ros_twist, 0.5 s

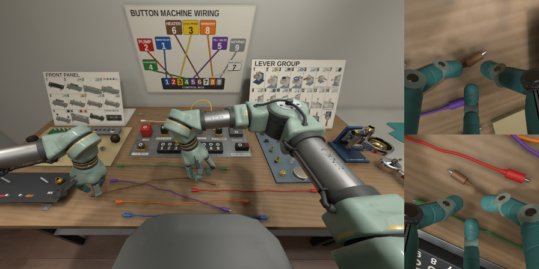R 417 -1 65, -6 -28 -96, 22 93 -29, 23, tips 0 -19 146, 17 10 147, -17 10 146. L 358 397 46, -8 28 -96, -26 92 29, 23, tips 0 20 146, 17 -10 147, -17 -10 146. Base. Head 0 42. Camera 109 3 547, 74 0 -68, 0 -100 0

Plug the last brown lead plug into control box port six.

right_twist: {linear: {x: 0.000, y: 0.000, z: 0.000}, angular: {x: 0.00, y: 0.00, z: 0.00}}
right_gripper: {position: 0.023}
right_thumb: {thumb_x: 0.000, thumb_y: 0.000, thumb_z: 0.000}
right_index: {index_x: 0.000, index_y: 0.000, index_z: 0.000}
right_middle: {middle_x: 0.000, middle_y: 0.000, middle_z: 0.000}
left_twist: {linear: {x: -0.003, y: 0.006, z: -0.043}, angular: {x: 0.00, y: 0.00, z: -0.02}}
left_gripper: {position: 0.024}
left_thumb: {thumb_x: 0.000, thumb_y: 0.000, thumb_z: 0.000}
left_index: {index_x: 0.000, index_y: 0.000, index_z: 0.000}
left_middle: {middle_x: 0.000, middle_y: 0.000, middle_z: 0.000}
cmd_vel: {linear: {x: 0.000, y: 0.000}, angular: {z: 0.000}}
head: {pan: 0.00, tilt: 0.00}
